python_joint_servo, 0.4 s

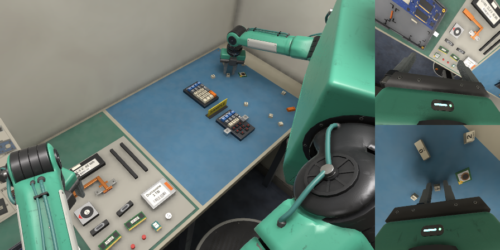R joints -4 46 3 72 44 -73 56, 421 -665 21, 3 -8 -100, -94 -33 0, 30. L joints 46 50 -52 103 64 -97 42, 560 309 257, 0 0 -100, 0 -100 0, 110. Torso joints 870. Base. Camera 214 486 943, 21 -62 -76, -92 -39 6
right.servo_j([-0.062, 0.806, 0.047, 1.250, 0.772, -1.272, 0.982])
right.gripper.move(0.030)
left.servo_j([0.797, 0.866, -0.906, 1.797, 1.116, -1.693, 0.738])
left.gripper.move(0.110)
torso.move(0.870)
base.move(0.000, 0.000, 0.000)

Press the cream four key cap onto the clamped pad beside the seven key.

right.servo_j([-0.062, 0.805, 0.045, 1.249, 0.763, -1.267, 0.987])
right.gripper.move(0.000)
